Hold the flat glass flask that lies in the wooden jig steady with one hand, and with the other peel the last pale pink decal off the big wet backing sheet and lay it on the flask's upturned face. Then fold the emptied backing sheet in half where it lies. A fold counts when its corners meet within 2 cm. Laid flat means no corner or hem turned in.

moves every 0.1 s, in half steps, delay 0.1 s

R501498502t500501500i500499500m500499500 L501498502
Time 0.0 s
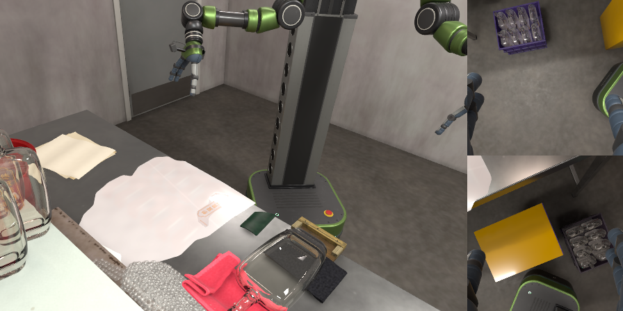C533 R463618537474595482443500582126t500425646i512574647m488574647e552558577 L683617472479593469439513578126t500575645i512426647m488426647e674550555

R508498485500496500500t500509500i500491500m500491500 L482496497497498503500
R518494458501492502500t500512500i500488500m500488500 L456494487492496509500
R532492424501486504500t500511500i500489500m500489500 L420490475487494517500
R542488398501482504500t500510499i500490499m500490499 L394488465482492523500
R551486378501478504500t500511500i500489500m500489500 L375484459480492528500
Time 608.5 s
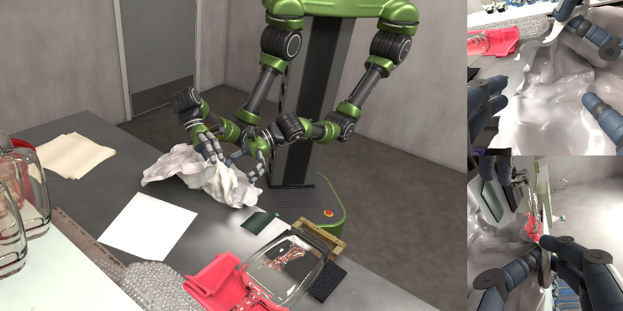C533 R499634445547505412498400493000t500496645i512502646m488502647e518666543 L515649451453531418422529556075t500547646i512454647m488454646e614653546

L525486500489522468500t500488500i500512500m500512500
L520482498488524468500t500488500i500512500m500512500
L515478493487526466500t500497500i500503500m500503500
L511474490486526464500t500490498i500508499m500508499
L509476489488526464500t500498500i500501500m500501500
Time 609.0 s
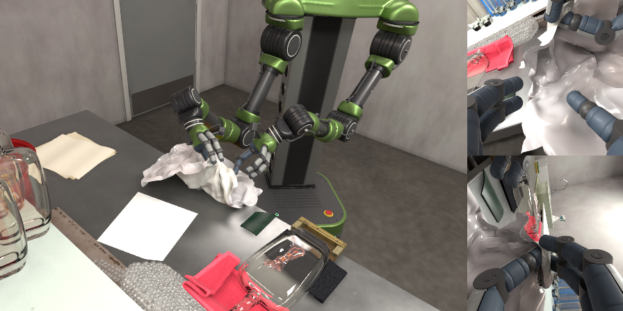C533 R498634445547505412498400493000t500496645i512502646m488502647e518666543 L519646451447536423441550564047t500532646i512468647m488468646e614650542

L509474489488528464500t500490498i500507499m500507499
L509474489488528464500t500501501i500501501m500501501
L509474489488528464500i500501500
L508474487488526464500
L507474489488526464500
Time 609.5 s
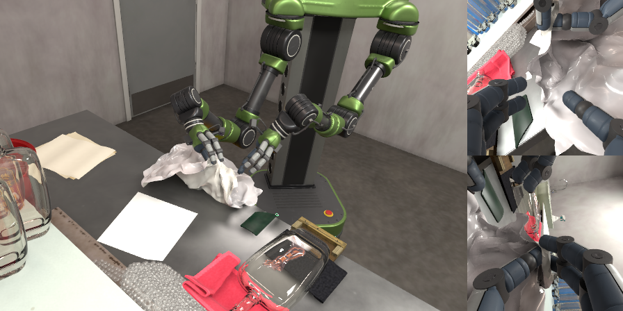C533 R498634445547505412498400493000t500496645i512502646m488502647e518666543 L520641448443543430469567567039t500528646i512472647m488472647e610642535

L506474487486526464500
L501480489488522470500
L496484487490518476500
L489488487493514479500
L487490487494514481500
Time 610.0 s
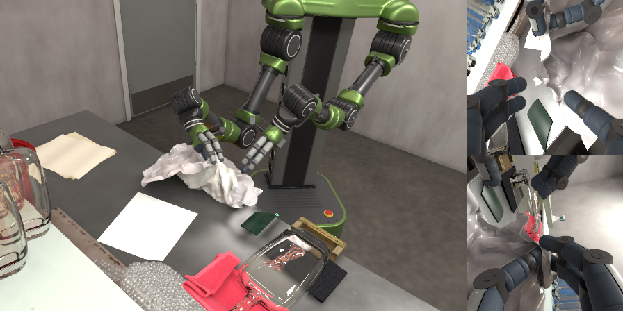C533 R498634445547505412498400493000t500496645i512502646m488502647e518666543 L520638445442550436495576564040t500529646i512472646m488472647e606632530

L487490487494514481500
L490492489494512483500
L493492492496508487500
hold
hold
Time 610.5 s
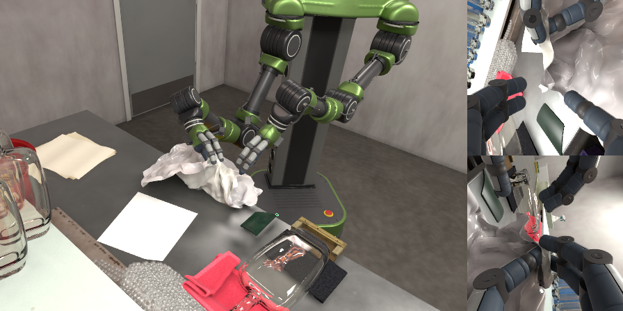C533 R498634445547505412498400493000t500496645i512502646m488502647e518666543 L518637443443555439509578561040t500529646i512472646m488472647e602622527

hold
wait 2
L500498500t500499500m500502500
L491504497503502501500t500497499i500501500m500502499
L480508490504504501500t500490497i500506499m500507498
L470514485506506500500t500498500i500501500m500502500
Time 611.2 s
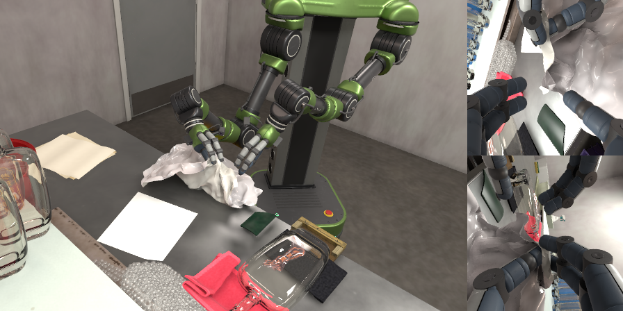C533 R499634445547505412498400493000t500496645i512502646m488502647e518666543 L517637442443555439510578562037t500527645i512473646m488474647e602621526

L467514481506506500500t500492498i500506499m500507499
L472514484t500501502i500502501m500501501
L479512486t500496499i500504499m500504499
L484512489t500503502i500500501m500498501
L488512489
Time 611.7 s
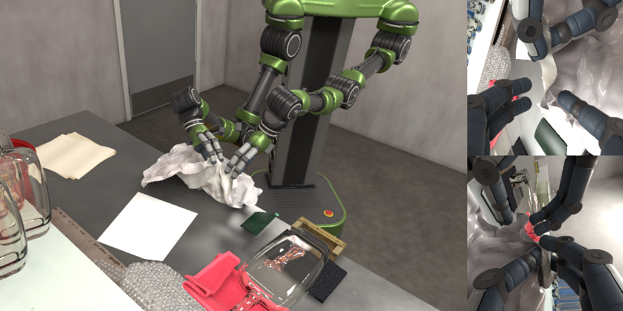C533 R498634445547505412498400493000t500496645i512502646m488502647e518666543 L510640438441557443512576564026t500521645i512478646m488479646e599608523

L494508494t500503501
Lm500499500
hold
hold
L504498505
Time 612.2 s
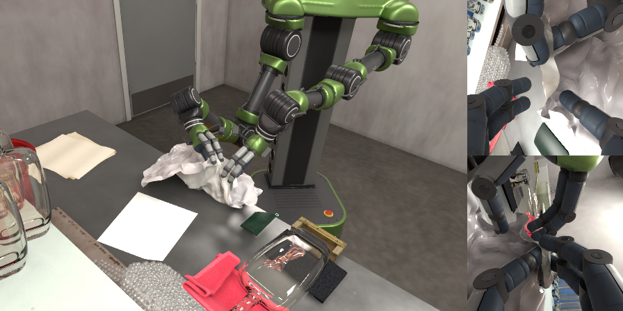C533 R499634445547505412498400493000t500496645i512502646m488502647e518666543 L509642436441557443512576564030t500524646i512477647m488477647e598598522

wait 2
Lt500495500i500505500m500504500
Li500506500m500505500
Lt500494500i500506500m500505500
Lt500494500i500506500m500505500
Lt500494500i500506500m500505500
Lt500494500i500506500m500505500
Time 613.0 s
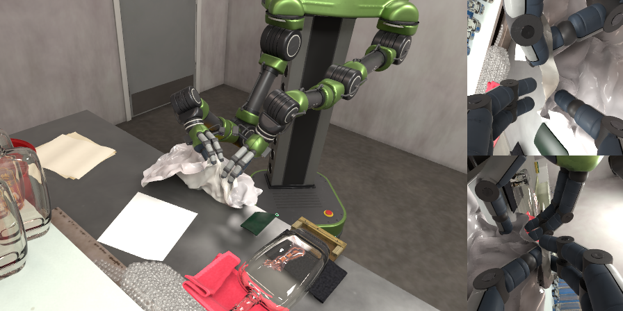C533 R498634445547505412498400493000t500496645i512502646m488502647e518666543 L509642437441557443512576564018t500518646i512483647m488482647e598598522

Lt500494500i500506500m500505500
Lt500494500i500506500m500505500
Lt500494500i500506500m500505500
Lt500494500i500507500m500505500
Lt500494500i500507499m500505500
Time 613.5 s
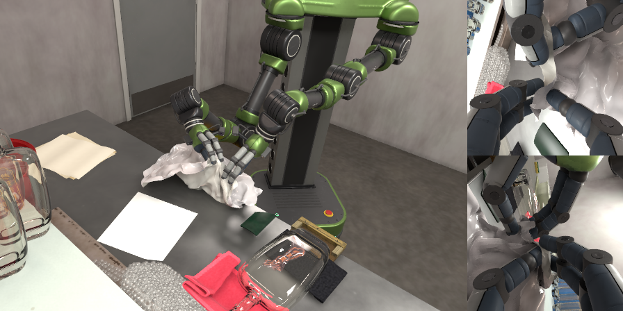C533 R498634445547505412498400493000t500496645i512502646m488502647e518666543 L509642437441557443512576564002t500509646i512491647m488489647e598598522

Lt500494499i500507499m500505500
Lt500494499m500506500
Lt500497498i500504498m500507499
Lt500496498i500505498m500505499
Lt500489495i500510496m500507496
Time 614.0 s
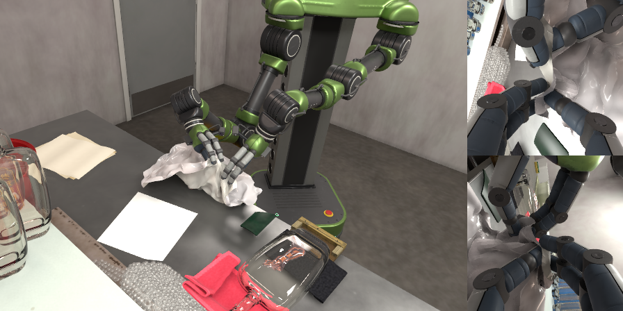C533 R499634445547505412498400493000t500496645i512502646m488502647e518666543 L509642437441557443512576564000t500507647i512494648m488494648e598598522

Lt500482492i500515494m500511495
Lt500478488i500518491m500514492
Lt500480489
Lm500514493
Li500516492
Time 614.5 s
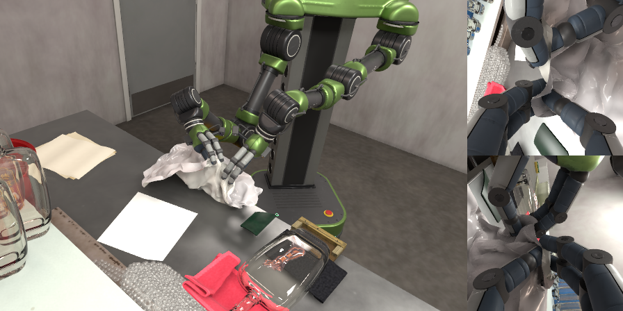C533 R499634445547505412498400493000t500496645i512502646m488502647e518666543 L509642437441557443512576564000t500505646i512496648m488495647e598598522

hold
hold
hold
hold
hold
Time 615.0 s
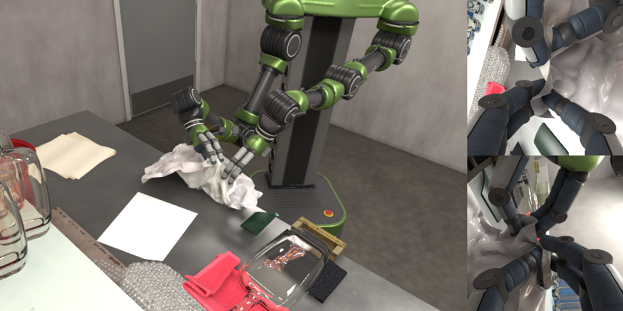C533 R499634445547505412498400493000t500496645i512502646m488502647e518666543 L509642437441557443512576564000t500505646i512496647m488495647e598598522

hold
hold
Rt500520489i500487493m500483491
Rt500510493i500495496m500492494
Rt500494499i500509500m500508499
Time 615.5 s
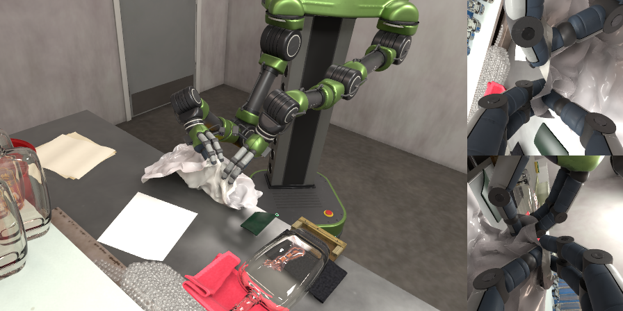C533 R499634445547505412498400493000t500496645i512502646m488502647e518666543 L509642437441557443512576564000t500505646i512496647m488495647e598598522

Rt500483501i500516501m500518500
Rt500481502i500520502
Rt500484501i500516501m500516500
Rt500494500i500507500m500507500
Rt500499500i500501500m500503500
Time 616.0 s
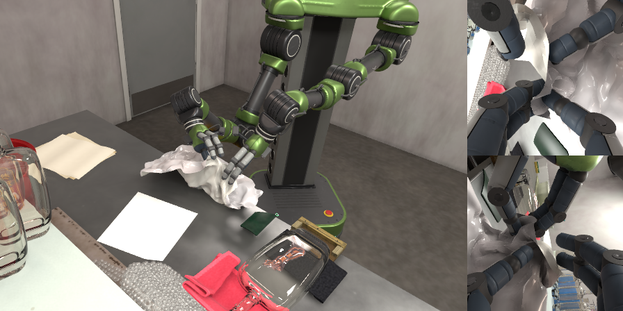C533 R498634445547505412498400493026t500477645i512521647m488520646e518666543 L509642437441557443512576564000t500505646i512496647m488495647e598598522

hold
Rt500501500
Rm500499500
hold
hold
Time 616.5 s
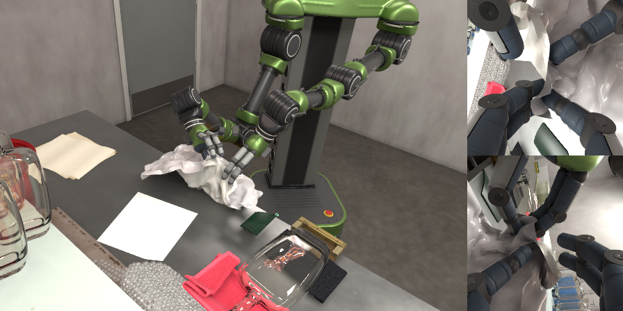C533 R498634445547505412498400493027t500477645i512521647m488521646e518666543 L509642437441557443512576564000t500505646i512496647m488495647e598598522

R494496519497500499500t500497500i500503500m500503500
R484494535495500497500t500492500i500509500m500509500
R476492550492500496500t500492500
R472490551492502494500
R471488541497508484500
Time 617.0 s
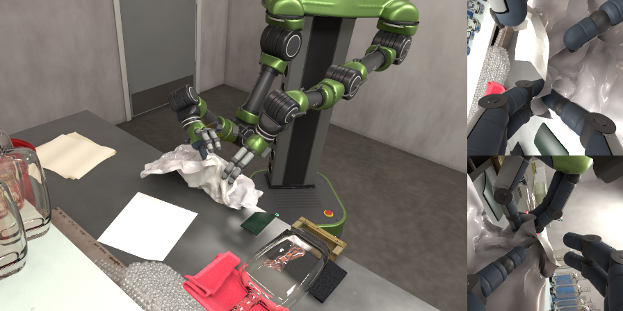C533 R496633450547502412497400495041t500470645i512528647m488528647e518666545 L509642437441557443512576564000t500505646i512496647m488495647e598598522

R468486530505514475500
R466484517512518465500
R464484514515520462500
R464484512514520460500
R464484514515522462500
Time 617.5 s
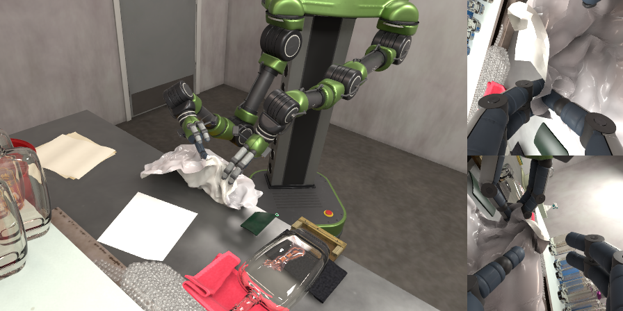C533 R489631454538498407477403492044t500469645i512530647m488530647e516667548 L509642437441557443512576564000t500505646i512496647m488495647e598598522

R464484514515522462500
R466484513515522462500
R471486509515520462500
R478488503514520460500
R481490500516522459500
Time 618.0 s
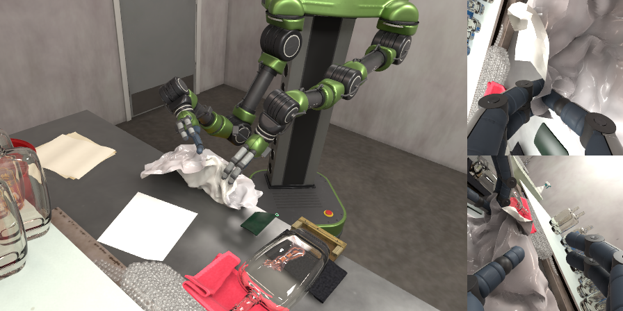C533 R481628456523500403450414488044t500469645i512530647m488530647e514666549 L509642437441557443512576564000t500505646i512496647m488495647e598598522

R483490499516522459500
R483490499515522462500
R483492499515522462500
R483492499515522462500
R482492497515524462500
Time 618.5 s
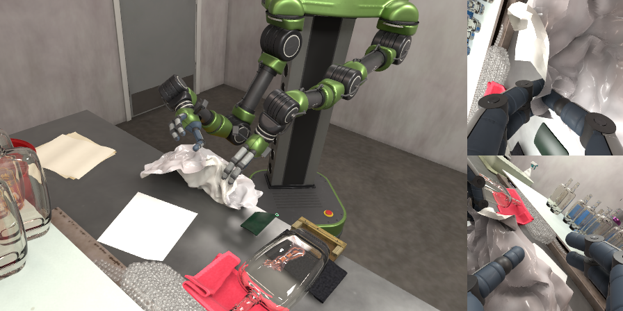C533 R477627456509507401427433489044t500469645i512530647m488530647e513666549 L509642437441557443512576564000t500505646i512496647m488495647e598598522

R484490497515522462500
R484490497514522460500
R485490499514522460500
R483492499514522460500
R483490499515524462500
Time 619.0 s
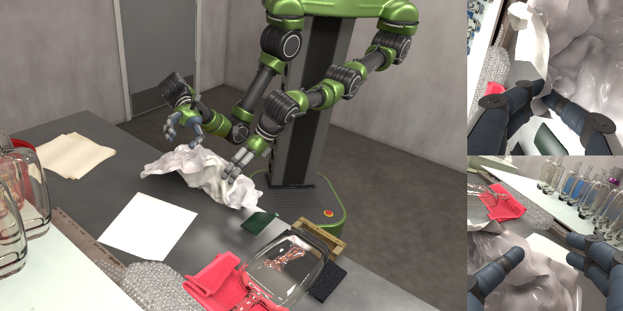C533 R473626455496517401410457496044t500469645i512530647m488530647e512665548 L509642437441557443512576564000t500505646i512496647m488495647e598598522

R482490497517522461500
R482490497517522461500
R482490497515522462500
R482490497514524460500
R484490497515524462500
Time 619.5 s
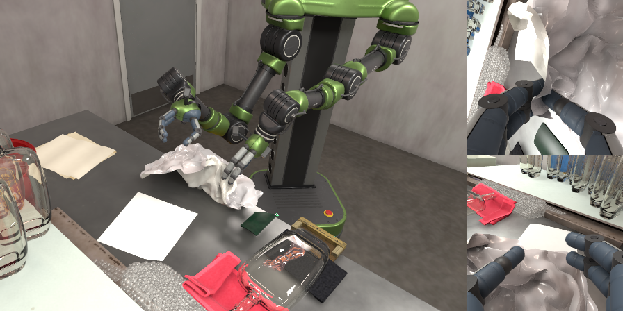C533 R469624454487530405402483508044t500469645i512530647m488530647e510663547 L509642437441557443512576564000t500505646i512496647m488495647e598598522

R485492494517526463500
R488496489521526468500
R491498486522528470500
R493500485524530471500
R493500485524530471500
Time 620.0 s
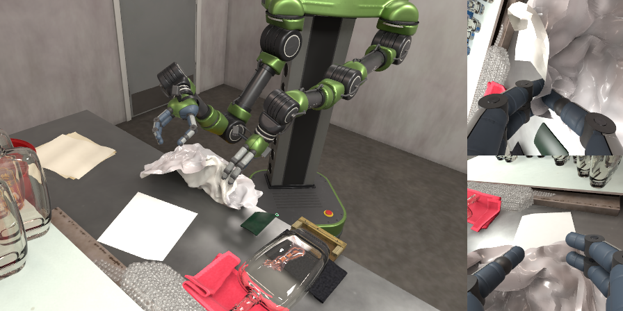C533 R466624452480546414403505525044t500469645i512530647m488530647e508661543 L509642437441557443512576564000t500505646i512496647m488495647e598598522

R493498484524530471500
R493500484524530471500
R493498484524530471500
R493500484524530471500
R493498484524530471500
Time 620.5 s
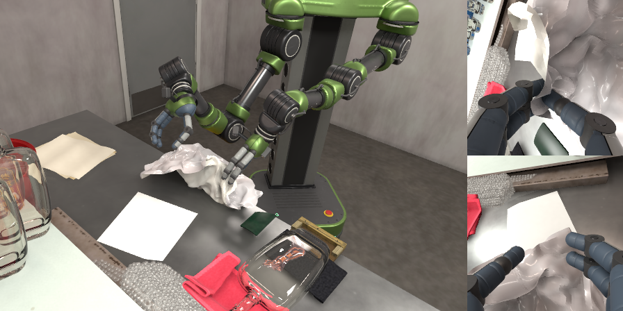C533 R464625449475565428413517546044t500469645i512530647m488530647e506657537 L509642437441557443512576564000t500505646i512496647m488495647e598598522

R493500484524530471500
R493500484524530471500
R491500484524530471500
R491500484524530471500
R491500484525530473500 L504498505
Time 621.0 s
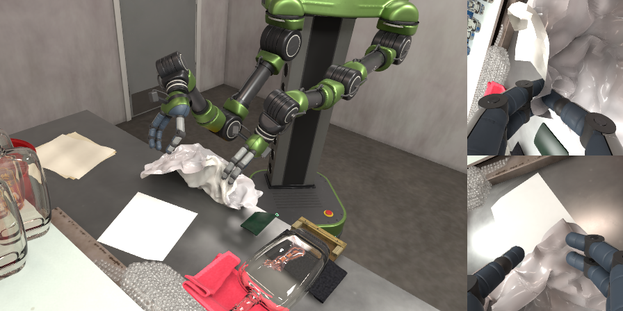C533 R462626445477581446429524567044t500469645i512530647m488530647e503650529 L509642437441557443512576564000t500505646i512496647m488495647e598599522

R491500484525530473500
R490500482524530471500
R493500484523528474500
R494498489517520480500
hold
